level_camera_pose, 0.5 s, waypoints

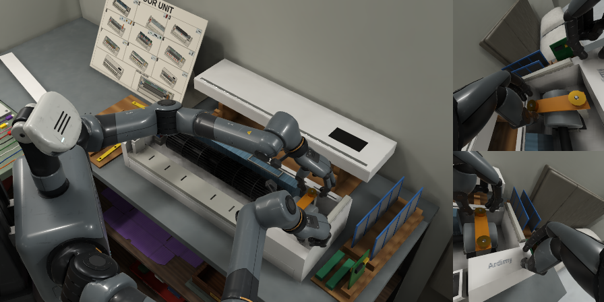R 210 1019 739, -2 99 17, 99 0 10, 4, tips 17 32 123, 25 61 125, 6 44 75, -13 40 67. L 243 1018 904, 2 100 2, -97 1 26, 35, tips 17 -21 123, 26 -73 125, 6 -72 125, -13 -41 67. Base. Camera 1165, 0 69 72, 100 0 0
R552755435498599517599500510004t500500500i500500500m500500500r500500500 L561755476502600502403501526035t500500500i500500500m500500500r500500500 B500500500

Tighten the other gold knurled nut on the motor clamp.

R553757435498599517599501510004t501500500i500501500r500500501 L561756476501600502400502495035t501500500
